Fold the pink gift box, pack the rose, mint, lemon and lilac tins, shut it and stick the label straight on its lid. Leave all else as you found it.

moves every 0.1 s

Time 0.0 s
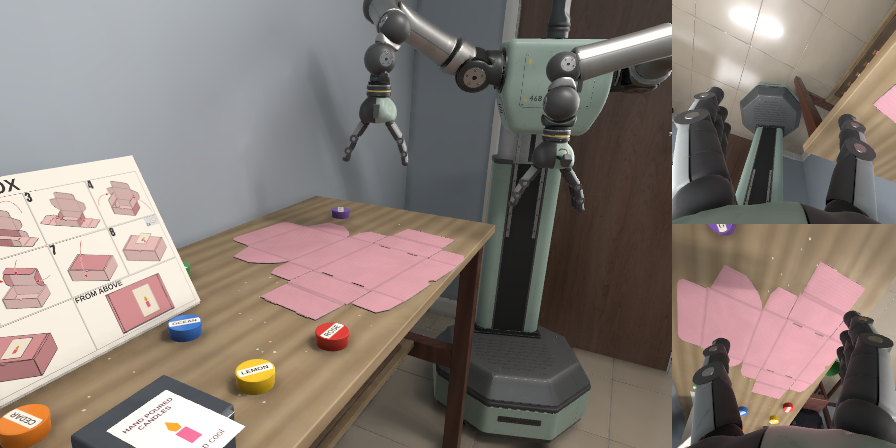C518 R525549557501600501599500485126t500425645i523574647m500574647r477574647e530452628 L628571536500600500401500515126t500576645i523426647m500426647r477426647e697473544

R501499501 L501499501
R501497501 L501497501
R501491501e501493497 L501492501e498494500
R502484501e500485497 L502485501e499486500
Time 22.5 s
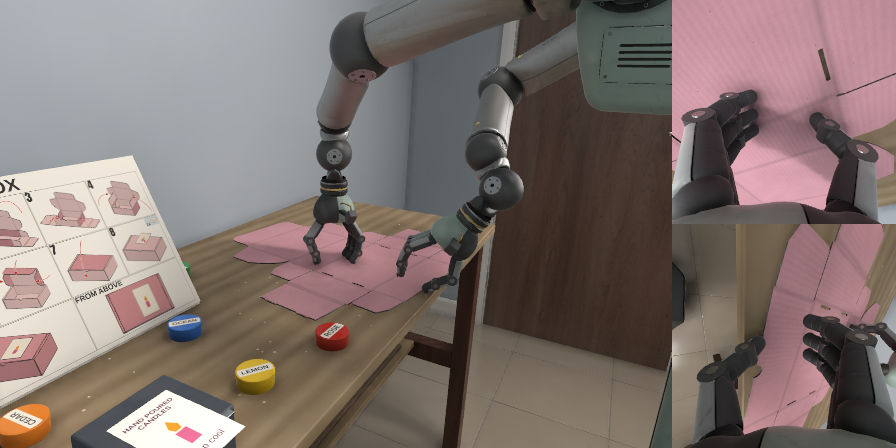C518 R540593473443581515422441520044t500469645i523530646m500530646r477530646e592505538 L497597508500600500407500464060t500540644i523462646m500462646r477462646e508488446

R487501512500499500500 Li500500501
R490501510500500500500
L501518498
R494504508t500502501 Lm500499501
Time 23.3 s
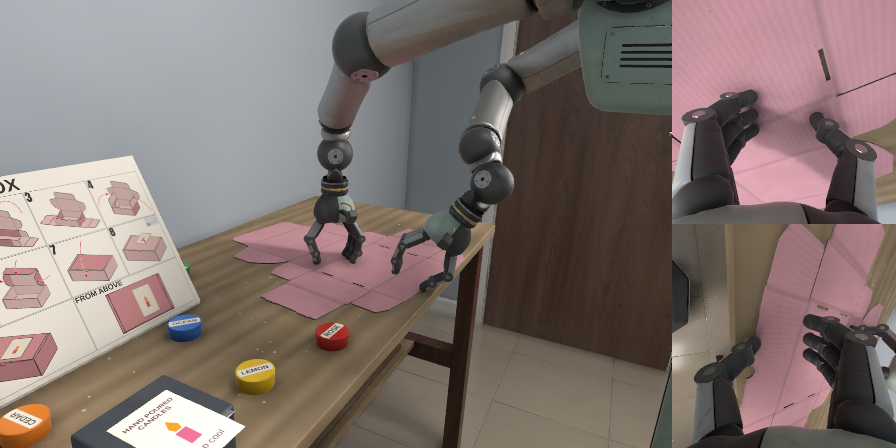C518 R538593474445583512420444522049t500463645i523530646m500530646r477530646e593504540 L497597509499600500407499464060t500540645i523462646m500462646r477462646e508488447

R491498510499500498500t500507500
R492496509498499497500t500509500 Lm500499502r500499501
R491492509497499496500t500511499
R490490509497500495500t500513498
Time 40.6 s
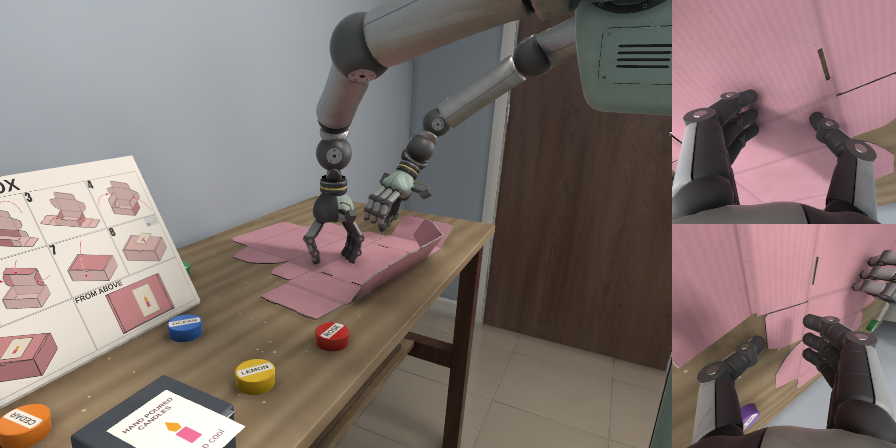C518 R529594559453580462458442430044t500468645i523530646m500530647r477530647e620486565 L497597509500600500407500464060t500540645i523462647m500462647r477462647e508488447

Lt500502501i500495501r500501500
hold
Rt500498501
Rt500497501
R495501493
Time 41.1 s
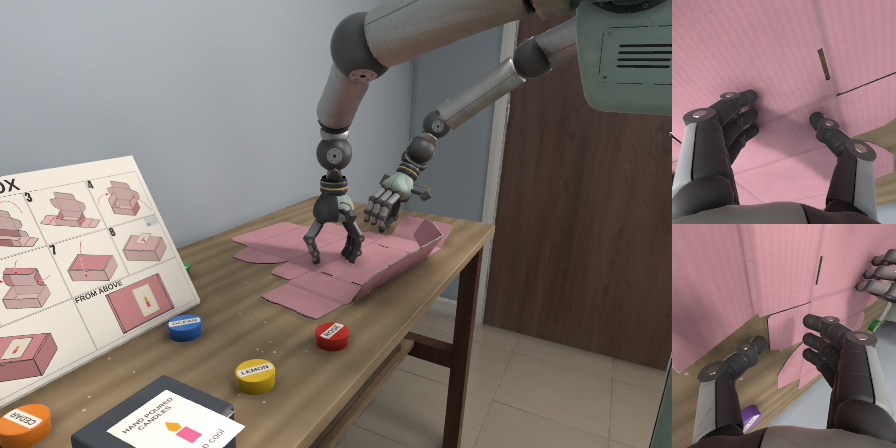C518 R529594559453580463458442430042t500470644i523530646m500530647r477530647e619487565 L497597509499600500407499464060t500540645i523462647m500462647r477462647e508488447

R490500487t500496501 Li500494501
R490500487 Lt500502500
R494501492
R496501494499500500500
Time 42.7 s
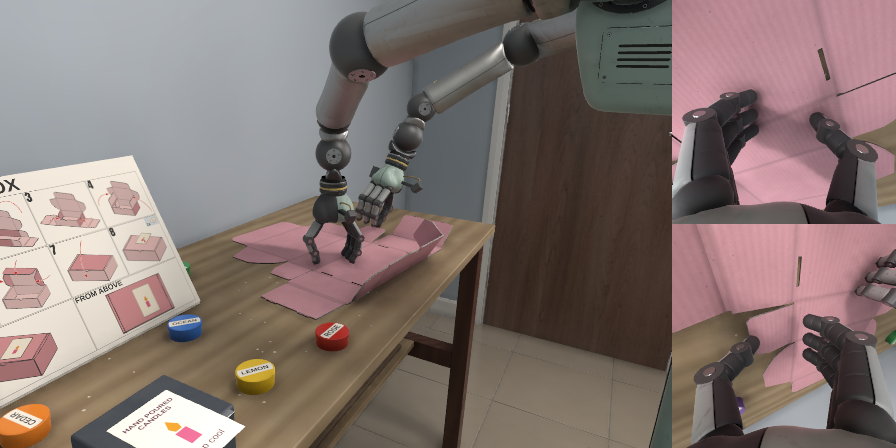C518 R524589553465591478451462422050t500462646i523530646m500530647r477530647e611479564 L497597509500600500407500464060t500540645i523462646m500462646r477462647e507488446

R490490488508500493500t500515498 Lt500501502
R490490487509499492500t500516497
R489491487510499492500t500516497
R489493486510499492500t500515497 Lm500496501
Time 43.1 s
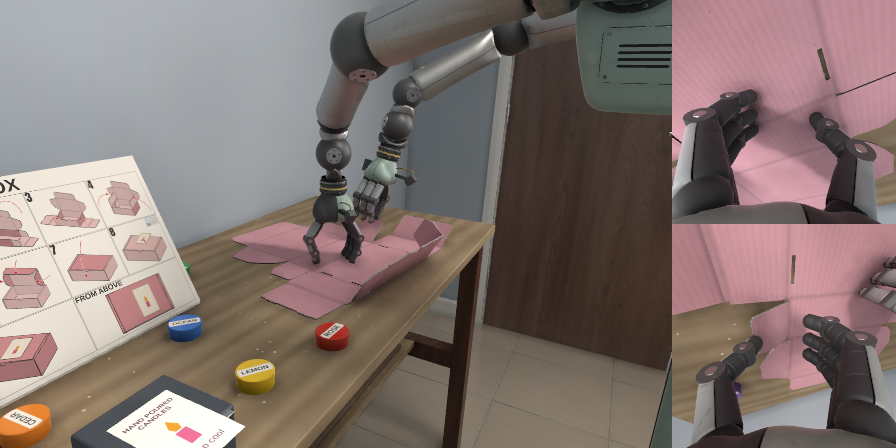C518 R521584550476597492447480417046t500466645i523530646m500530647r477530647e601473560 L497597509500600500407500464060t500539645i523462647m500461647r477462647e508488446

R489494486510499492500t500514497
R489495487510500492500 Lt500502501
R490496487509500492500
R493499491506500494500t500507499 Lm500497501r500501500
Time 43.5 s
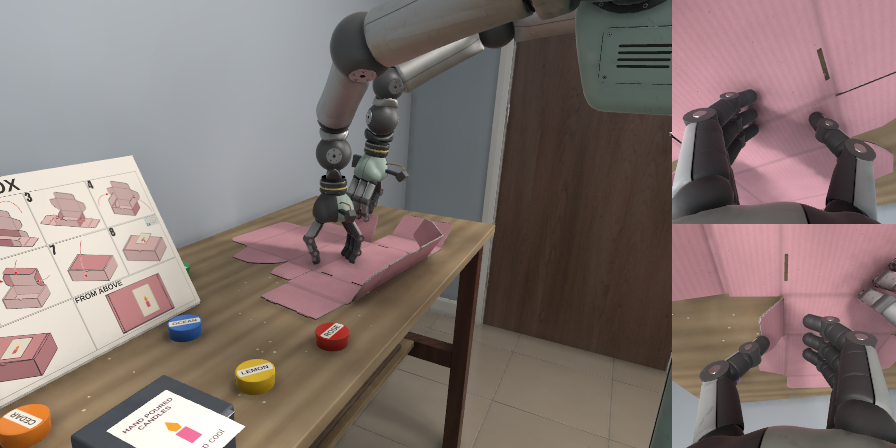C518 R518581545488599507446500416037t500475643i523530646m500530647r477530647e588470550 L497597509500600500407500464060t500539645i523461647m500461647r477461647e508488447

R497501496t500504500
Rt500501500 Lt500502500i500495501
Rt500499501
Rt500498501 Lt500503500
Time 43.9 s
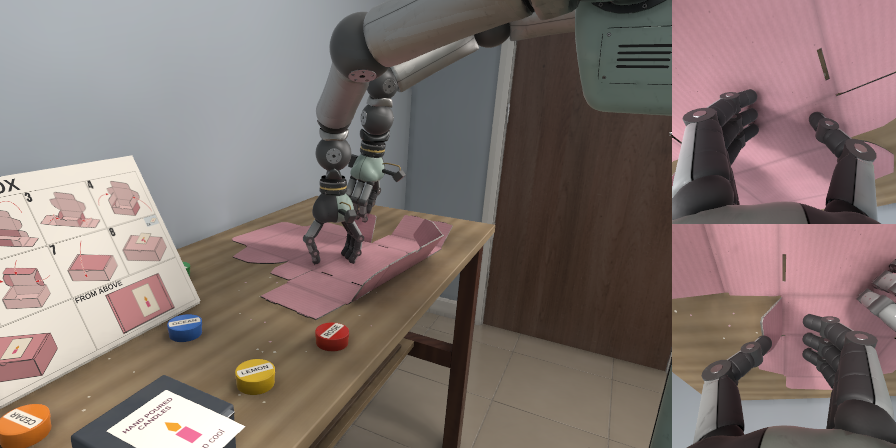C518 R517581544491599510446503416036t500476643i523530646m500530647r477530647e586470548 L497597509500600500407500464060t500539645i523462647m500461647r477462647e508488447

Rt500496501
Rt500496501 Lt500502501
Rt500496501 Lm500498500
hold
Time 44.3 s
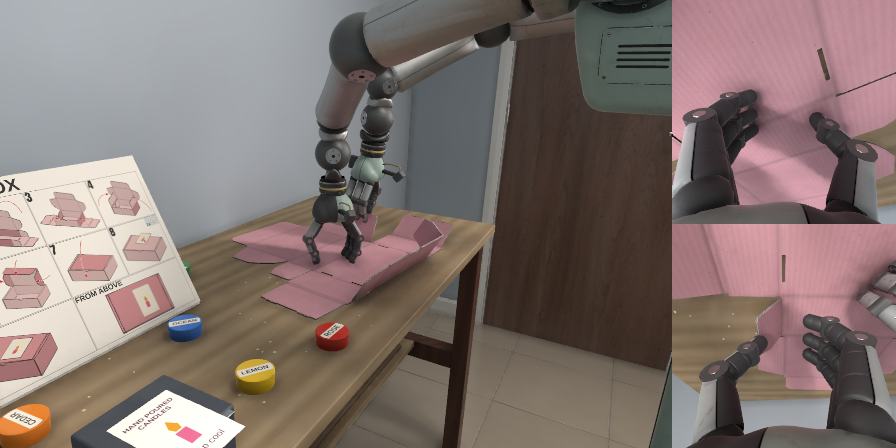C518 R517581544491599509446503416041t500471645i523530646m500530647r477530647e586470548 L497597509500600500407500464060t500539645i523462647m500461647r477462647e508488446

Rt500498500 Li500495501
Lm500498501
hold
hold
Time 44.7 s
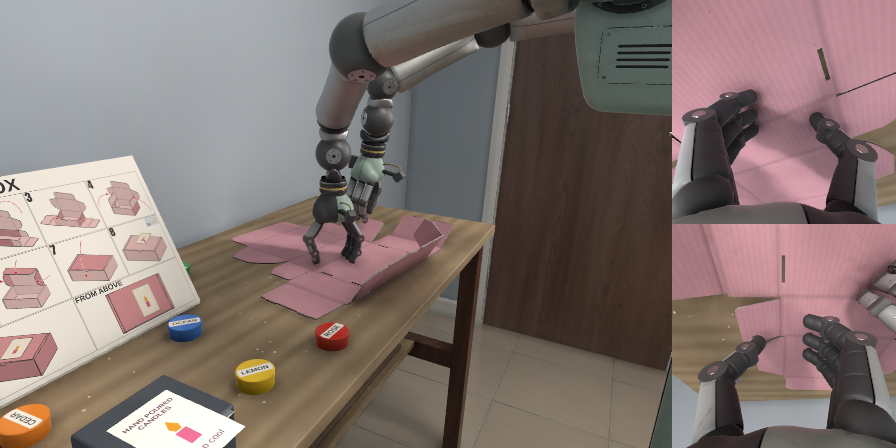C518 R517581544490599509446503416043t500469645i523530646m500530647r477530647e586470548 L497597509500600500407500464060t500540645i523462646m500461646r477462646e508488446

R508500513496503505500 Lr500502500
R515500524491506511500
R518502527488505513500 Lm500499501
R515505521486502512500
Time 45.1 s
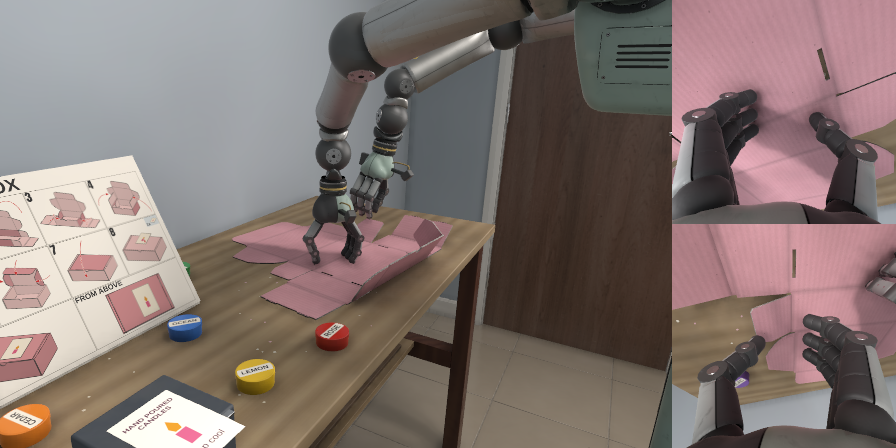C518 R522581552478598500442487420043t500469645i523530646m500530647r477530647e600471560 L497597509500600500407500464060t500540645i523462646m500461646r477462646e508488446

R511507515486499511500
R508509511486497511500e533513514 Lr500501501
R508510510485497512500e530513510
R507512509485497512500e524518506
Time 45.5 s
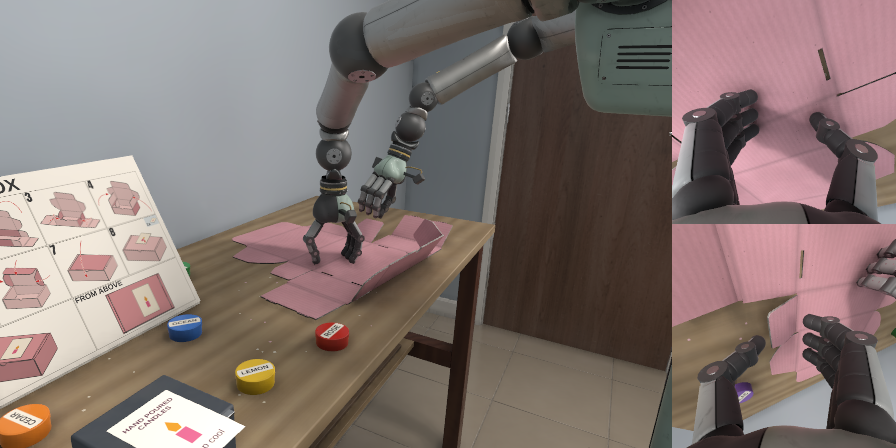C518 R526585556463590478448460424043t500469645i523530646m500530647r477530647e616476566 L497597509500600500407500464060t500540645i523462646m500462646r477462646e508488447

R505516507486496512500
R503520504487496511500
R496516498489498509500
R489511490492499506500
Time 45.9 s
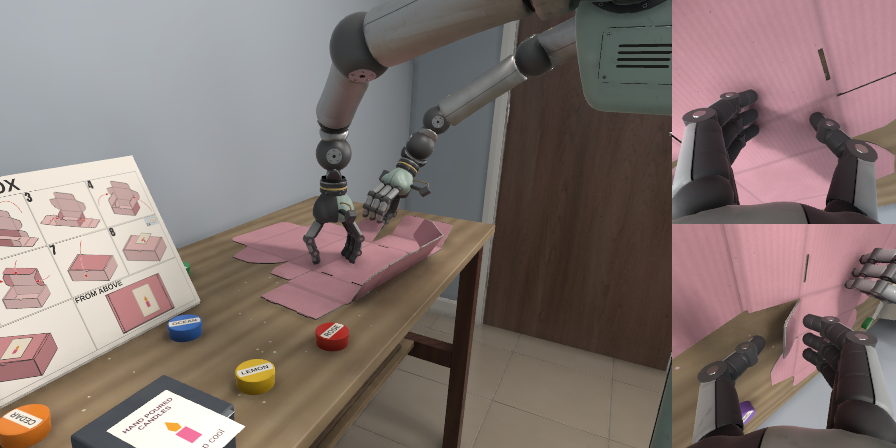C518 R527591558450577460460439432043t500469645i523530646m500530647r477530647e621487565 L497597509500600500407500464060t500540645i523462646m500462646r477462647e508488446

R483501485495499504500 Lt500501502
R481490483497499502500 Lr500500501
R481483484
R480482484499500501500
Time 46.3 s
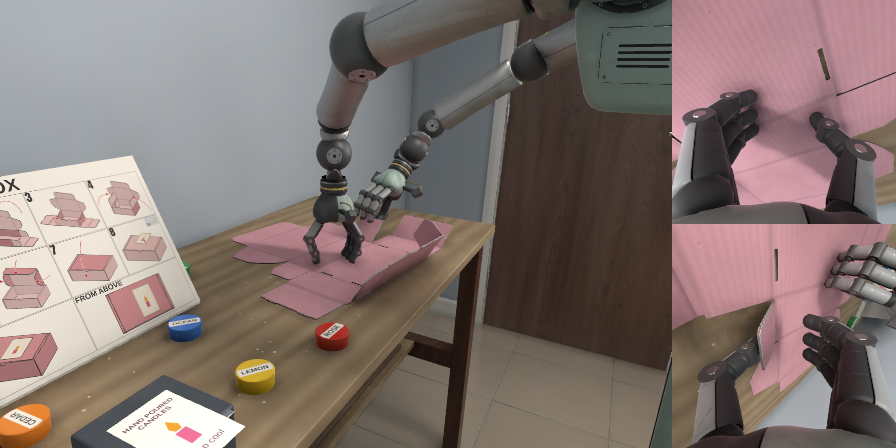C518 R520588551448573455463434435044t500468645i523530646m500530647r477530647e617488564 L497597509499600500407499464060t500540645i523462647m500462647r477462647e508488446

R477484482498500502500
R476491480497499502500 Lt500502501
R476499479496499502500
R477508478496499503500
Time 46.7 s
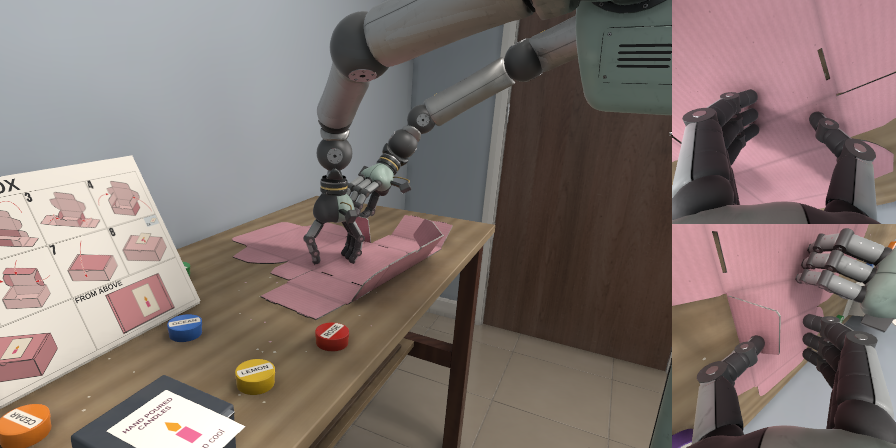C518 R510583543446569452466430437044t500468645i523530646m500530647r477530647e612489561 L497597509499600500407499464060t500540646i523462647m500462647r477462647e508488446

R480517481497499503500 Lt500501500
R485520486 Lm500499501
R496505497504501497500
R507489508510503492500
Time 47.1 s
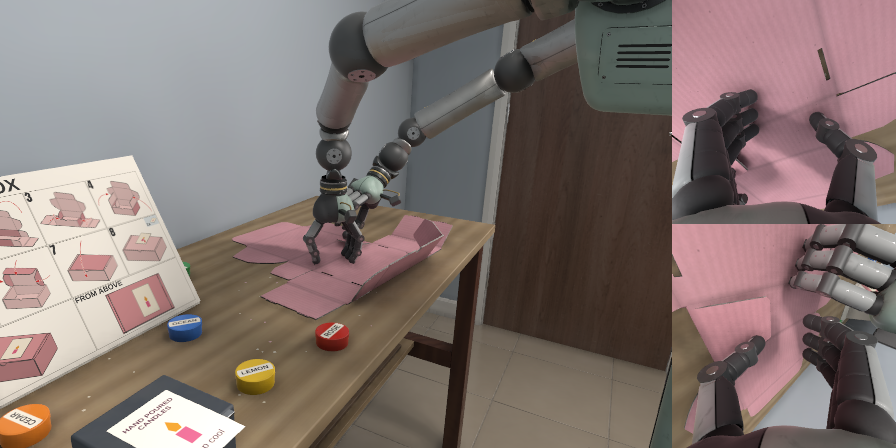C518 R505589537445567450468428439044t500468645i523530646m500530647r477530647e606494557 L497597509500600500407500464060t500540645i523462647m500462647r477462647e507488446

R512486513514504489500e502468513
R514493512514503488500e497471508
R515498514514503489500e495478505
R516499516513503489500t500499500i500502500m500502500r500502500
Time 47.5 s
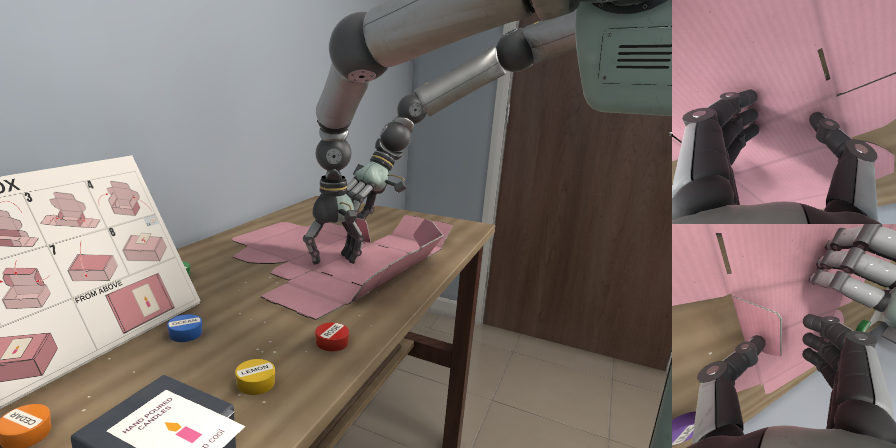C518 R511585543456585470453450427044t500469645i523530646m500530647r477530647e607482561 L497597509500600500407500464060t500540645i523462647m500462647r477462647e507488446

R514493513511501489500t500497500i500503500m500503500r500503500 Lr500499500
R510487508510498489500 L502516497
R504477500509495488500 L502503496
R501472494507494488500 L502488496
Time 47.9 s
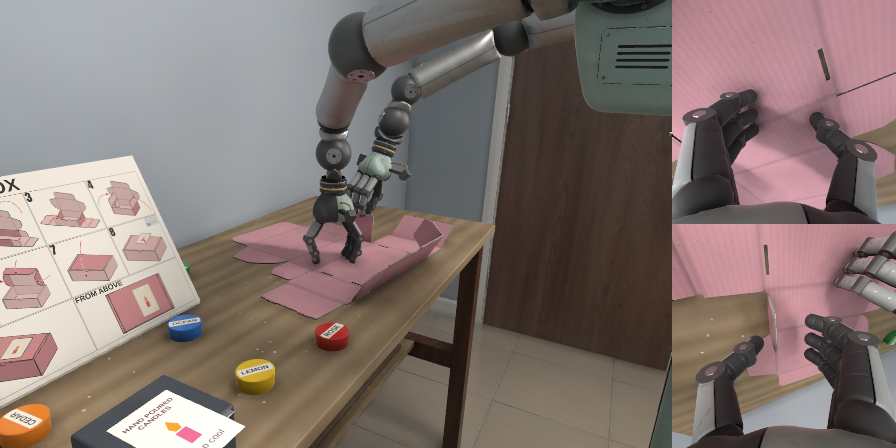C518 R517580547472594483449470419048t500466645i523532646m500532647r477532647e602473560 L497597509500600500407500464061t500540645i523460647m500462647r477462647e507488446

R500477493504496492500 L501473496i500496501
R502488494 L501462497500500500500i500502500m500501500
R503494496 L503456496t500499500i500504499m500501499r500501500
R502499496501498499500t500498500i500502500m500502500r500502500 L504455494500499499500t500503499i500501499m500498499r500497500
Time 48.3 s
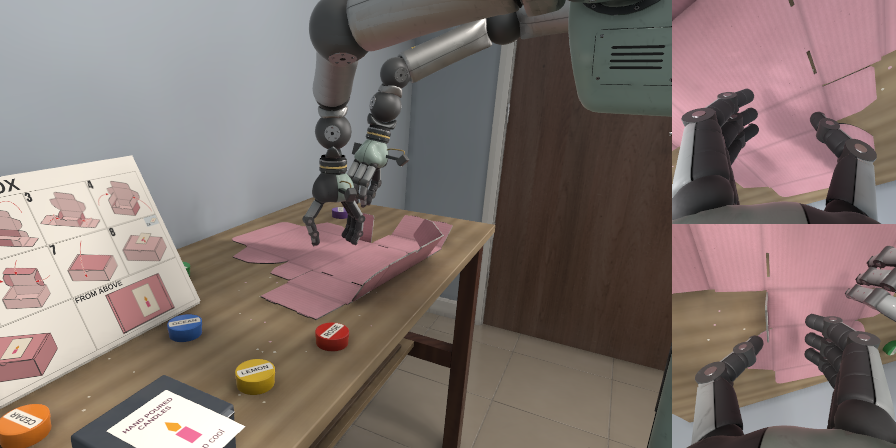C518 R517573546479597486450477417049t500466645i523533646m500532647r477532647e599467559 L497583508500600500407500464062t500541645i523459648m500461647r477462647e501480441

R497502484505489495500t500495500i500505500m500505500r500505500 L507464483504496493500t500506499i500496499m500493499r500493500
R493505469510480491500t500494500i500505500m500505500r500505500 L511476470509492486500t500510500i500491500m500490500r500490500
R491507461512475489500m500504500r500504500e451493456 L514482459512490482500t500510500i500490500m500489500r500489500e472503429
R493510463512476489500 L517486454513489481500m500493500
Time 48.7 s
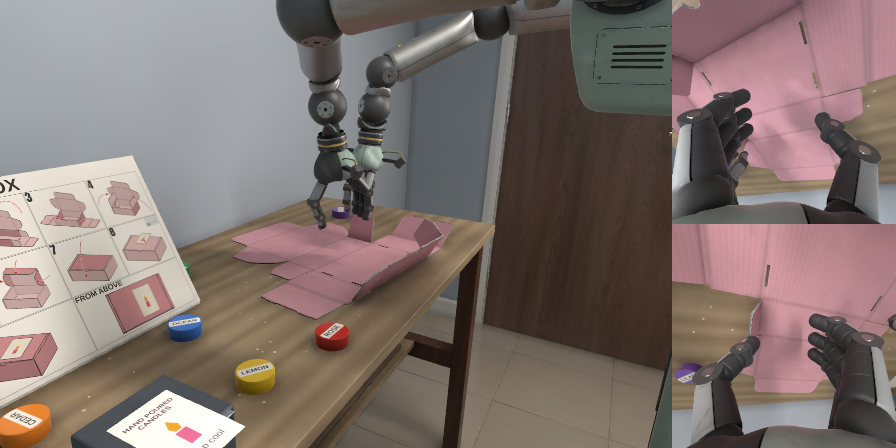C518 R515576535493600493472491404058t500461645i523537646m500537647r477537647e584464548 L502571497517598511413520456077t500548645i523453647m500453647r477453647e490476419

R497519476508485493500t500499500 L520487454513488480500
R500530488503493497500 L522488455513488480500
R502538498 L523490457513489481500
R502538501e497536486 L523494459512489481500
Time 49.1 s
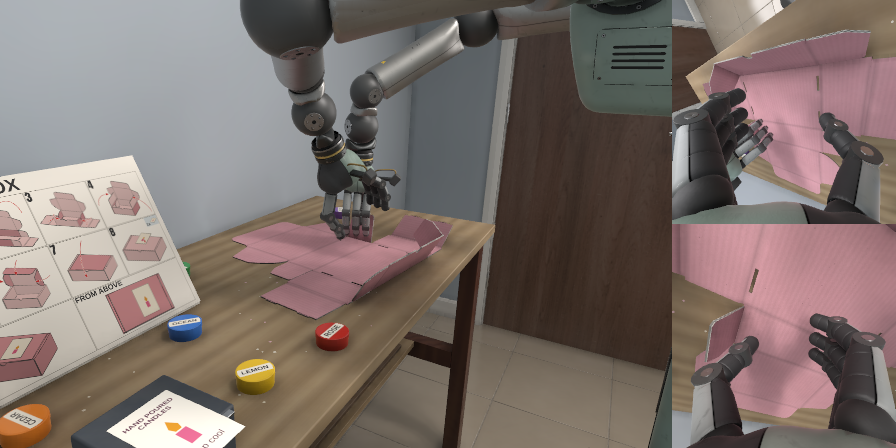C518 R513585528500600500486500401059t500461645i523537646m500537647r477537647e575472536 L510566480536588532428548449084t500552645i523449647m500450647r477449647e488481382

R502531500 L521500460510490484500
R501521499 L520506462508491488500
R500510500 L521509463507491490500
L520509467506492491500
